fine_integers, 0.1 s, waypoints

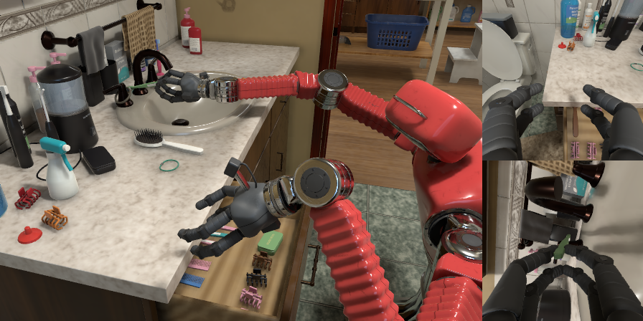R 1009 -228 921, 99 -9 -8, -9 -23 -97, 6, tips 18 -13 147, 18 9 145, -18 5 145, -18 -4 145. L 629 420 937, 85 0 -53, 0 -100 0, 62, tips 18 39 147, 18 -39 147, -18 -39 147, -18 39 147. Camera 413 917 1392, 23 -82 -52, -96 -27 -1
100869,-22818,92086,-14054,12171,-14030,594,1800,-1260,14681,1842,935,14531,-1842,501,14495,-1842,-411,14497,62868,41976,93705,-27511,23,-15160,6199,1842,3900,14670,1842,-3899,14665,-1842,-3900,14665,-1842,3890,14664

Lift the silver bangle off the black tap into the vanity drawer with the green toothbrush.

100861,-22831,92061,-14035,12142,-14039,0,1778,1900,12775,1742,-3273,11427,-1842,-3289,11511,-1842,3467,11412,62878,42017,93636,-27490,38,-15206,6197,1842,3940,14696,1842,-3935,14667,-1842,-3935,14667,-1842,3925,14667
